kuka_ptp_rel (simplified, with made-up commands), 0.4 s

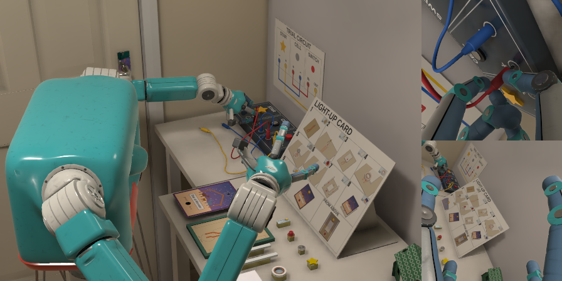R joints 36 46 8 118 106 -66 78, 437 -195 432, 32 94 -11, 94 -33 -12, 126, tips 0 -73 123, 72 0 123, 0 72 123, -72 0 123. L joints -7 62 8 87 43 -37 33, 457 694 74, 73 31 -61, -49 -38 -79, 0, tips 0 25 123, 11 0 126, 0 17 79, -5 0 123. Torso joints 459. Base. Camera 290 -1390 1159, 1 87 -50, 100 -2 -2

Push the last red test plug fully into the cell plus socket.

L: PTP_REL {A1 -0.17, A2 -0.20, A3 -0.03, A4 -0.08, A5 -0.13, A6 0.27, A7 -0.05}
L: SET_ring({ring_x -12.8, ring_y 0.0, ring_z 4.1})
